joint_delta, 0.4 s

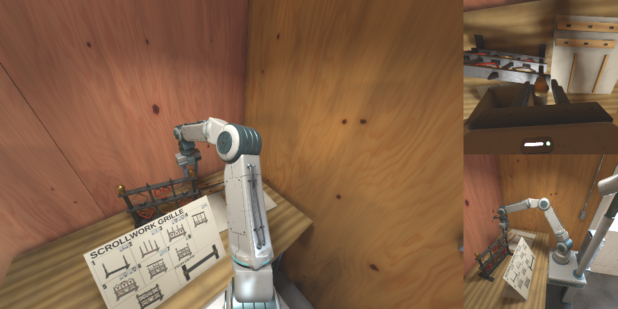R joints 34 37 40 82 -24 71 -170, 620 -83 289, 0 1 -100, -2 -100 -1, 43. Torso joints 598. Base. Camera -3 99 791, 69 -48 -54, -57 -82 0

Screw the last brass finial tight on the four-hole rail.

R500500500500500500500484 B500500500
